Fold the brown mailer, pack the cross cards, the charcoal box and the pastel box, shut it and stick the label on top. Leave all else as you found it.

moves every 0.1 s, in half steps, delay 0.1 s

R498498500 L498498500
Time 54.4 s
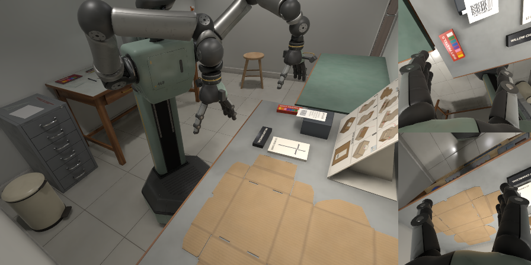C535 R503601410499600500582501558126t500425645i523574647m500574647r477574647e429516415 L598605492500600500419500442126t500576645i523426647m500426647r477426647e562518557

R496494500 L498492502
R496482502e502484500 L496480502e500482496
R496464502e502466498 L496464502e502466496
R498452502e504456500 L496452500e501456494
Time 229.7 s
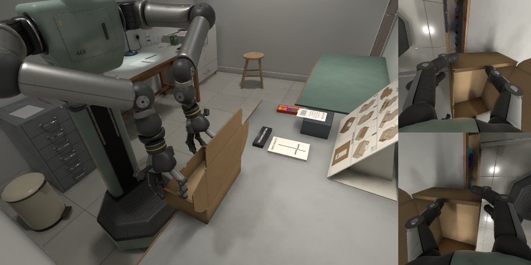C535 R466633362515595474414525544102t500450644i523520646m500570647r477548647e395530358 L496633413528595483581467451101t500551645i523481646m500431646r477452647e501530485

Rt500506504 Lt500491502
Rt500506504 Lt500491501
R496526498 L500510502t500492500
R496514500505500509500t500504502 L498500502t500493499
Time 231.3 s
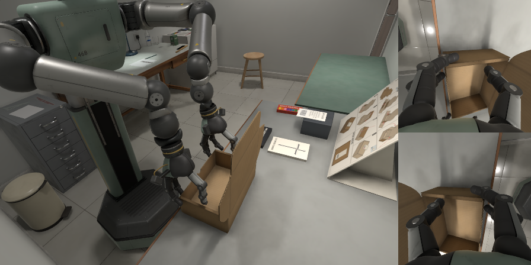C535 R481629353518595473414528543101t500450645i523520646m500570647r477548647e402528362 L511629403526595484581470450099t500549645i523481646m500431646r477452647e499527481

R472450515 L472450517
R470428519 L467430520
R472424517 L472424519
R483450510 L485450512
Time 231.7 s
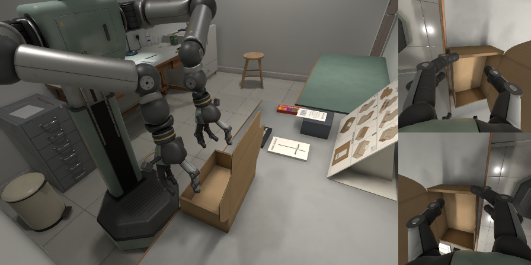C535 R476617355518594473414529542101t500450645i523520646m500570647r477548647e397522359 L505618406527595484581469450099t500549645i523481646m500431646r477453647e500522484

R493480505 L494480503
hold
hold
hold
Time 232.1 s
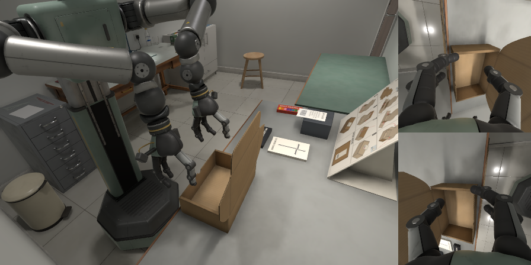C535 R475613356518595473414528543101t500450645i523520646m500570647r477548647e395519358 L504613407526595484581469450099t500549645i523481646m500431646r477453647e501518485

hold
L498498504
R498496504 L498498504
L498498504
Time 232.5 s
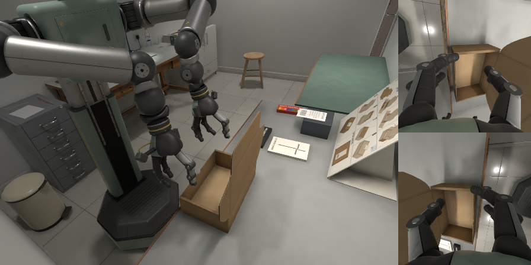C535 R474613356518595473414528543101t500450645i523520646m500570647r477548647e395519358 L504613407526595484581469450099t500549645i523481646m500431646r477453647e501518486

hold
hold
R503494528502486504500i500522501m500479500r500501500 L475518525494484503500
R508488557503472508500t500496500i500525502m500482500r500504500 L454538549489470505500e513524528
R510486572503466508500t500493500i500530500m500490499r500508500 L447546560487464507500
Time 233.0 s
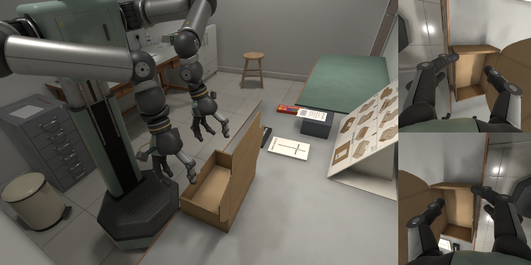C535 R475613358518595474412527539097t500450645i523524647m500565647r477548647e396518358 L502615409526595483584469455099t500549645i523481646m500431646r477453647e501519487

R512486572505464509500t500490500i500524499m500504500r500510500 L445544560485464506500
R510486568505464511500t500488500i500519499m500509500r500511500 L445544558487464507500
R511486566505466511500t500489500i500515499m500511500r500511500 L447544556487466507500
R510486568505466509500t500490501i500513500m500511500r500511500e529484527 L445546558487464507500
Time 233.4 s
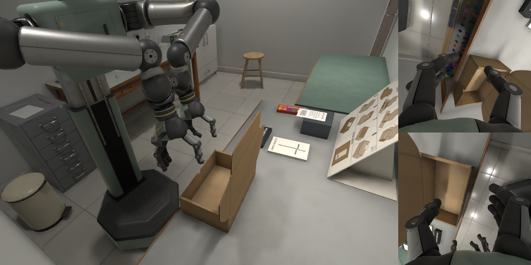C535 R477610373517597481403520516099t500441645i523557647m500558647r477558647e401516362 L491624421527594481594470482099t500549645i523481646m500431646r477453647e504526494

R508486567505466509500t500491501i500510500m500510500r500510500 L445544558487464507500
R508486567503466508500 L445544556487466507500
R509488563503468508500t500494500e530484534 L445544556487466507500e498544514
R506492539503480506500t500497499e521486525 L445546556487464507500e499546512
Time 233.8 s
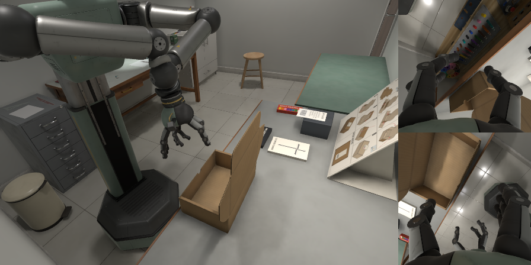C535 R480607388514598488401513491122t500430646i523571647m500571647r477571647e407512368 L480635434527594478596474510099t500549645i523481646m500431646r477453647e505536498

R501496512t500498499 L447544556487464507500e497546512
L445544556487464507500
L444544554487466507500
L443544556487466507500
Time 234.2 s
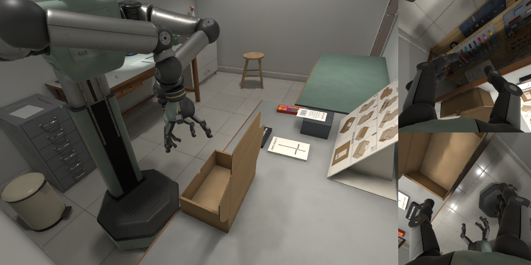C535 R481606393512599491402510482125t500428645i523571647m500571647r477572647e409510371 L468645446528593476591482537099t500549645i523481646m500431646r477453647e504546500

L445544556485464506500
L445544556485464506500
L445544558487464507500e474564513
L445544556487466507500
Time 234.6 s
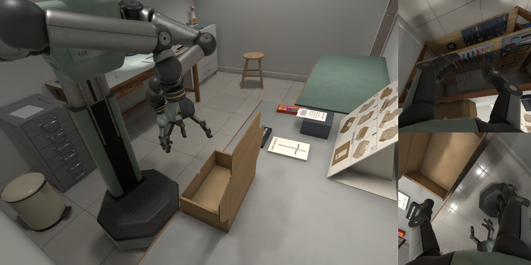C535 R481606393512599491402510483126t500427645i523571647m500571647r477571647e409510371 L457655458530592474578491561099t500549645i523481646m500431646r477453647e500560504

L448540550487468505500e469562525
L466524532494480503500e478542518
L487506511e493512505
Le500496498
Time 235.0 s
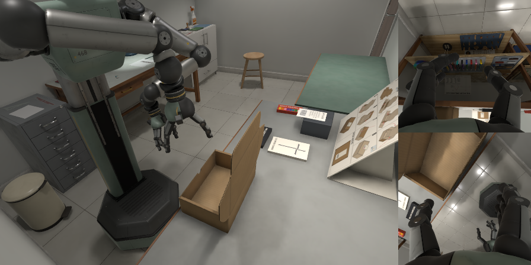C535 R481606393512599491402510483126t500427645i523571647m500571647r477571647e409510371 L447663468532591474563500577099t500549645i523481646m500431646r477453647e494573508

L498496500500500500500
hold
hold
L496498500
